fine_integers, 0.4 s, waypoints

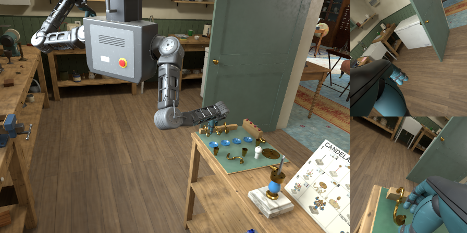R 270 -426 86, 3 4 -100, 91 41 4, 32, tips 15 24 125, 23 70 125, 6 71 126, -10 40 66. L 325 501 572, 0 0 -100, -100 0 0, 96, tips 15 12 123, 21 -106 124, 4 -106 125, -13 -107 122. Base. Camera -1062 -793 861, 81 37 -46, 44 -89 6
26963,-42608,8605,17038,26351,783,3190,1509,2350,12486,2343,7024,12528,589,7057,12551,-975,4037,6581,32486,50110,57170,-22204,22214,15,9600,1503,1198,12309,2111,-10566,12424,400,-10619,12530,-1256,-10691,12154,0,0,0

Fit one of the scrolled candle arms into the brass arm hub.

27016,-42184,6294,17023,26334,775,3210,1521,2329,12487,2341,7029,12526,586,7062,12548,-977,4036,6590,32483,50113,57195,-22206,22214,15,9600,1501,1195,12310,2112,-10563,12425,400,-10616,12531,-1257,-10692,12153,3,-6,-2
